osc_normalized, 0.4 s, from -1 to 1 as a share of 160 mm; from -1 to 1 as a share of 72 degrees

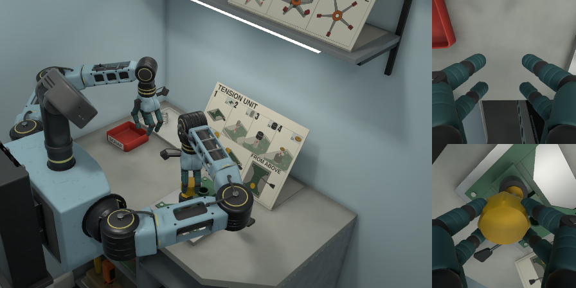R 429 -50 935, 0 0 -100, 59 81 0, 34, tips 19 -25 130, 19 25 130, -19 26 130, -19 -26 131. L 489 259 956, 0 0 -100, 5 -100 0, 38, tips 19 27 131, 19 -27 131, -19 -27 131, -19 27 131. Base. Camera -365 -979 1954, 57 59 -58, 75 -66 6

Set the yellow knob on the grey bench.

[0.041, -0.473, -0.137, -0.004, -0.002, -0.143, 0.67, 0.001, 0.032, -0.025, 0.000, -0.044, -0.044, 0.000, -0.045, -0.038, 0.000, 0.045, -0.044, 0.000, -0.002, 0.000, 0.000, 0.000, 0.000, 0.32, 0.000, 0.000, 0.000, 0.000, 0.000, 0.000, 0.000, 0.000, 0.000, 0.000, 0.000, 0.000, 0.000, 0.000, 0.000]
